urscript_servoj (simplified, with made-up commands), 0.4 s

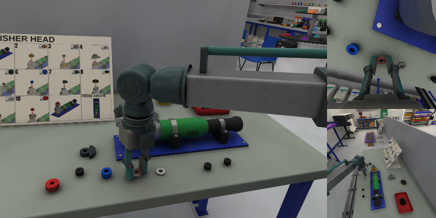R joints 31 85 196 196 0 -84 36, 777 -440 18, 0 0 -100, -92 -39 0, 25. Torso joints 687. Base. Camera 846 -4 403, -25 -86 -44, -97 25 7
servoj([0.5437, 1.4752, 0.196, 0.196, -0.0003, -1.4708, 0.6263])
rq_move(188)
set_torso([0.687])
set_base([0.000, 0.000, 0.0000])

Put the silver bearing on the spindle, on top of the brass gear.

servoj([0.5438, 1.5660, 0.194, 0.194, -0.0003, -1.5615, 0.6262])
rq_move(195)
